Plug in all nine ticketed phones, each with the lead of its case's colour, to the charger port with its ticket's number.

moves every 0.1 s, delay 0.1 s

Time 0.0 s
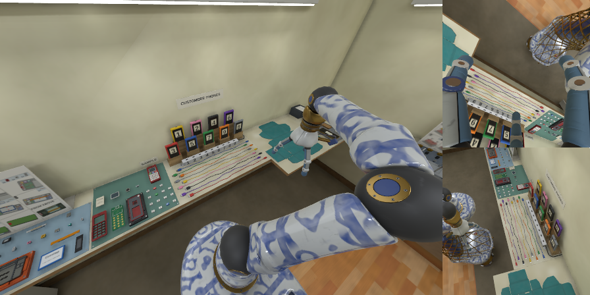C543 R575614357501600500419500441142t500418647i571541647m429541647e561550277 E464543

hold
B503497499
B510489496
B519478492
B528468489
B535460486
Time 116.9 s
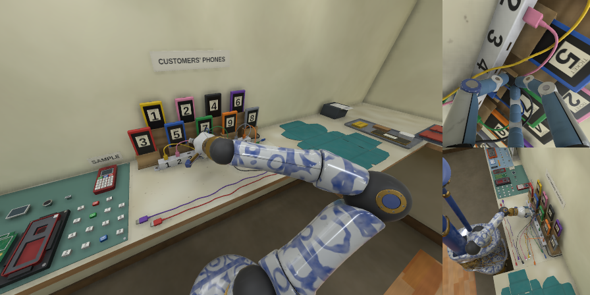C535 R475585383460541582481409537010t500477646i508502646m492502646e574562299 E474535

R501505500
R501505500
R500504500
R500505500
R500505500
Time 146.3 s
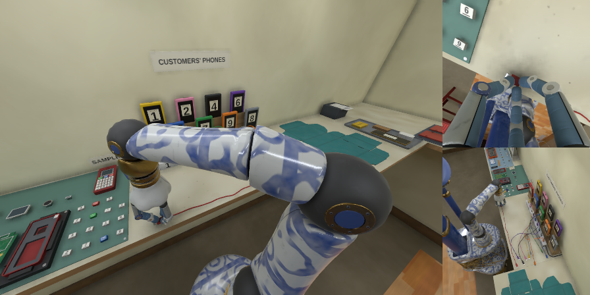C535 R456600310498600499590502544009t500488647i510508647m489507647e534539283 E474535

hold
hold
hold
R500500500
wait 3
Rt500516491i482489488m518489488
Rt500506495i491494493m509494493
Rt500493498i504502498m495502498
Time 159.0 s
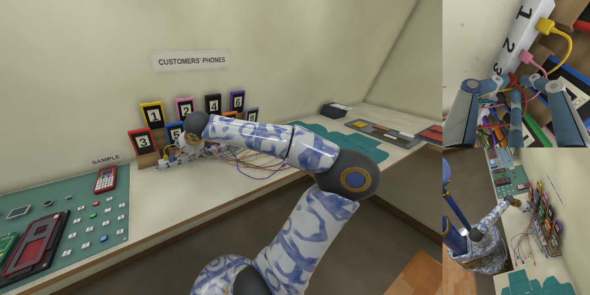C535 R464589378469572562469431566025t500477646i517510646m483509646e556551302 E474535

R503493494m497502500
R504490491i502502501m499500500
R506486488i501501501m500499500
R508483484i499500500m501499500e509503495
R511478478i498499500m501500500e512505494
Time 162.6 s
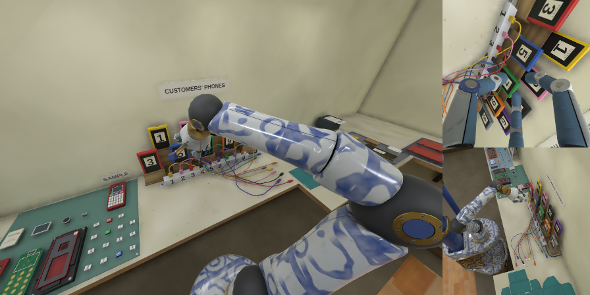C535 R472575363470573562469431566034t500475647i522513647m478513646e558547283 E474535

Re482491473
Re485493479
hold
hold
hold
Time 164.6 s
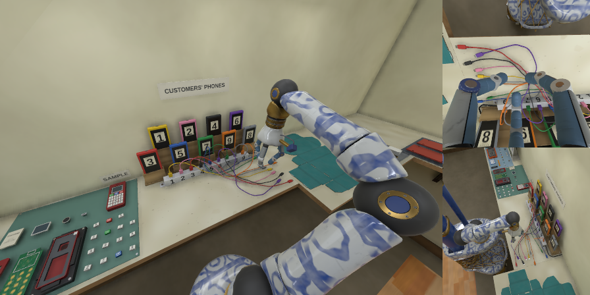C535 R543594362494600498400494504034t500475647i522513647m478513646e571557291 E474535

R563533507501473499500e521517494
R560537508502472500500e524523497
R553538509502472500500e525528501
R536532509502476499500
R518523507501483499500
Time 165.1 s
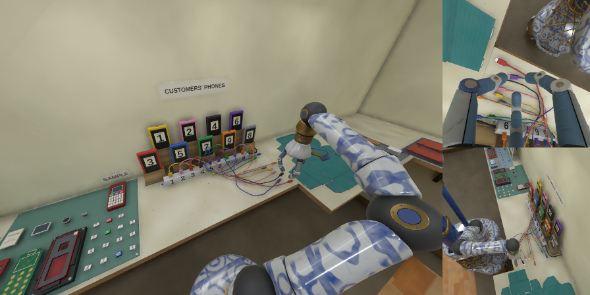C535 R572612365495600496410493457034t500475647i522513647m478513646e582568289 E474535

R506512504501491499500
hold
hold
hold
R500508501500505500500
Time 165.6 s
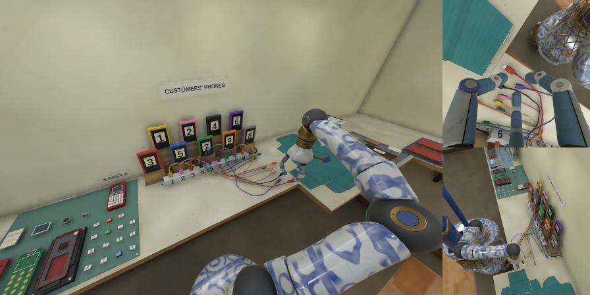C535 R575616367496600497415495447034t500475647i522513647m478513646e586572290 E474535

R500516502500511500500
R501521503500514499500
R501519503501513499500
R501514502501508500500
R500509500
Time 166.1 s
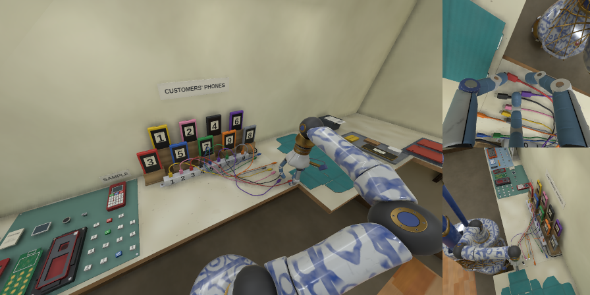C535 R576625368496600498407496464034t500475647i522513647m478513646e586573289 E474535

hold
R500502500
hold
hold
Ri498499500m502499500
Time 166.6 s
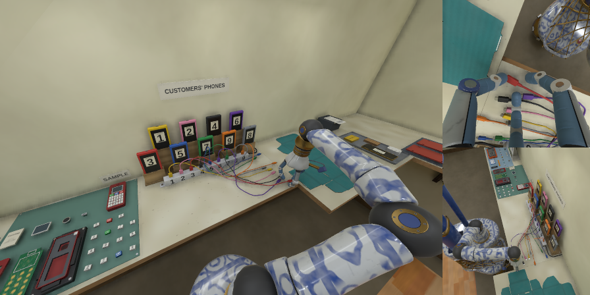C535 R576626368496600499407496465034t500475646i522513647m478513646e587574289 E474535

Ri496497500m504497500
Ri496497500
Ri496497500m504497500
Ri495498500m504498500
Ri495498500m504498500
Ri495498500m504498500
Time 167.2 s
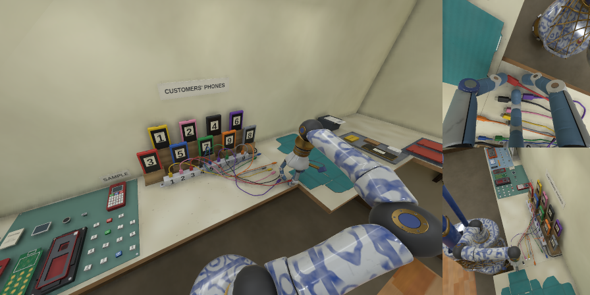C535 R576626368496600499407496465025t500475646i516509647m484509647e587574289 E474535

Ri495497500m504498500
Ri495497500m504498500
Ri495497500m504497500
Ri499499499m504497500
Rm505497500
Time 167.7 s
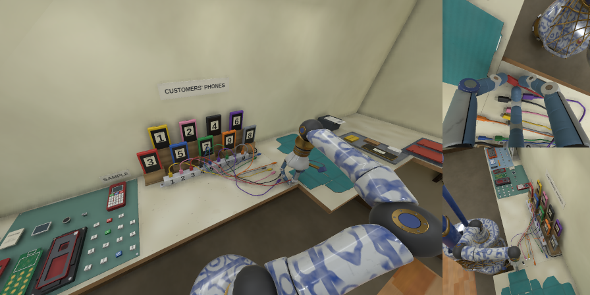C535 R576626368496600499407496465018t500475646i511507648m489506647e587574289 E474535

Rt500501500i497498498m502499499
Rt500506498i490494495m507496495
hold
Rm507496496
R500501500t500507498i490494495m508496496
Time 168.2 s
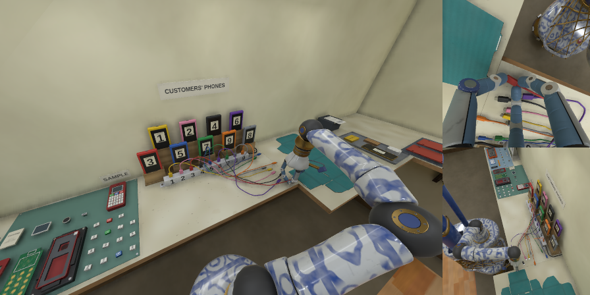C535 R576626368496600499407496465015t500475646i510506646m491505646e587574289 E474535

R500500500t500508497i489493494m509495495
R500499500t500509497i488493493m510494494
R500498500i487492493m511494494
R500497500i489493494m510494494
R500494500t500506498i488494493m511495494
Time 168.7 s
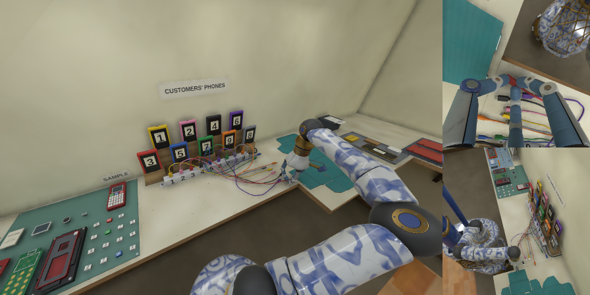C535 R576625368496600498407496465011t500479645i508504646m491503646e587574289 E474535

R500490500t500508497i487493492m513495493
R500488500i486493491m514494492
R499488500t500510496i485492491m515494492
R499492500i484492490m516493491
Rt500512495i483491489m516493490
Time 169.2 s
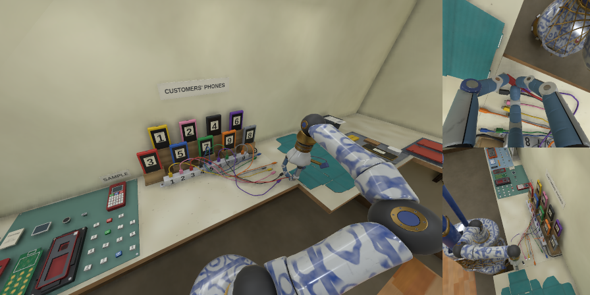C535 R575620368496600498407495465010t500478646i508503646m492503645e585572289 E474535

Rt500513494i481491488m517492489
Rm518492488
R500497499499501500500
R496485498499507500500
R490472496499514500500
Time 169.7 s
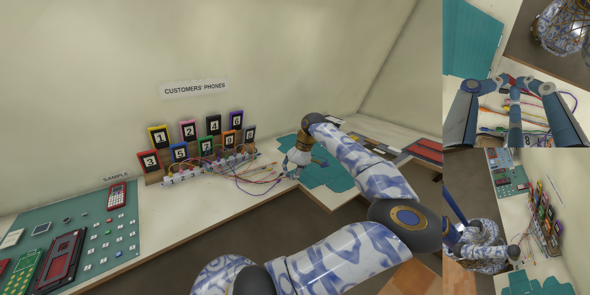C535 R575619367496600498406495466010t500478646i508503646m492502645e585571289 E474535

R476462493499522499500
R463459492499527499500
R450460492499529500500
R444464492498529500500e466471497
R440469493498528500500
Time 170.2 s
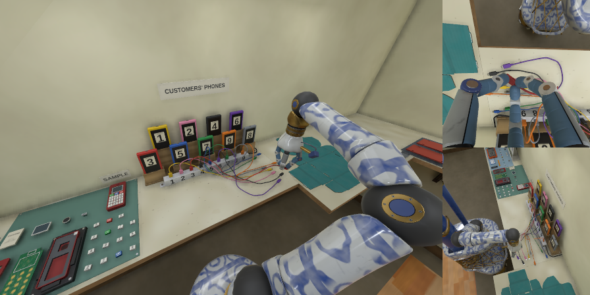C535 R558600364496600498400496509010t500478646i508503646m492502645e573558287 E474535

R437472494498527500500
R436476495499526501500
R435478495500525501500
R434480495503524504500
R434481495508523506500e471487486
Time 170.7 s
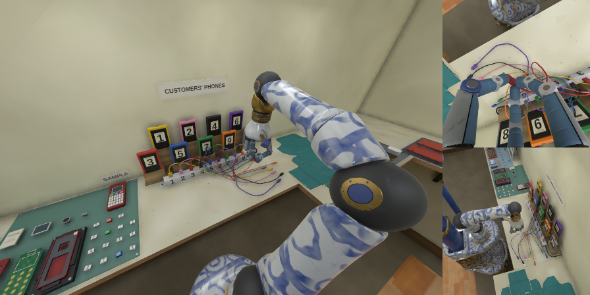C535 R525587361496600499416497554010t500478646i508503646m492502645e552545286 E474535

R435483495511521508500e482492484
R435485496512520510500e489495485
R434486497513519512500e493497487
R433487497514518513500e495498489
R433488497515515514500e497499491
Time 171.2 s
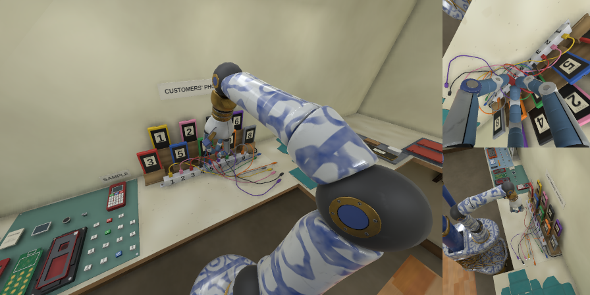C535 R490578360485596523443472577010t500478646i508503646m492502645e541540279 E474535

R433490498517512515500
R433492500520507514500
R433493502522503512500
R433496504524501512500
R433499506526500512500
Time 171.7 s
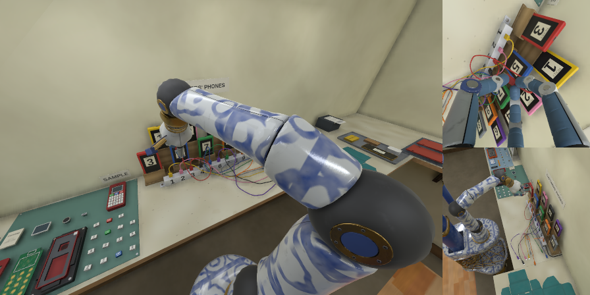C535 R455574361472578556465437570010t500478646i508503646m492502645e535539275 E474535

R437503509527500513500
R441507513527500513500
R456511514522499511500
R473512512516499508500
R488507507509499505500
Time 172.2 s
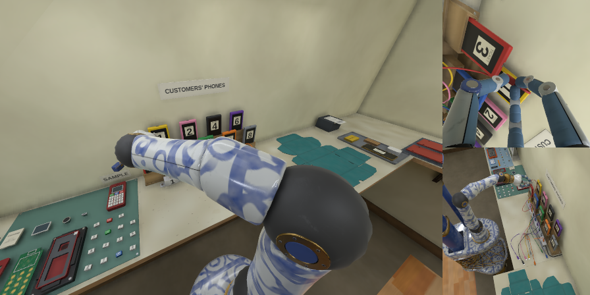C535 R427577368461542582481409538010t500478646i508503646m492502645e521537275 E474535

hold
hold
hold
hold
hold
hold
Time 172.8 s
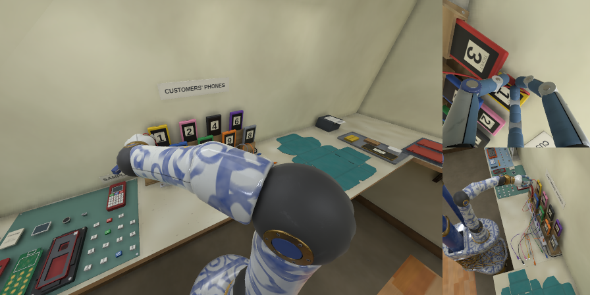C535 R425578370459537584483407533010t500478646i508503646m492502645e518537275 E474535

hold
hold
hold
R501502500501500499500
R501504500
R500504500
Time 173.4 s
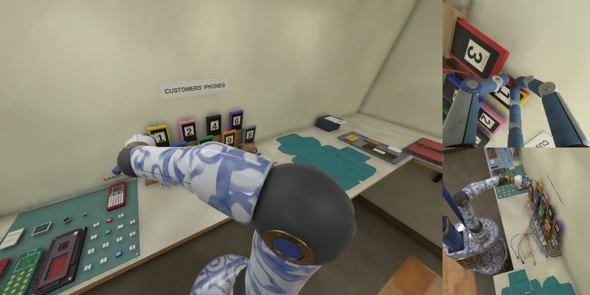C535 R425578370460536584482407532010t500478646i508503646m492502645e518537275 E474535

R500503501
R500503501
R500503501
R499503501
R499503501
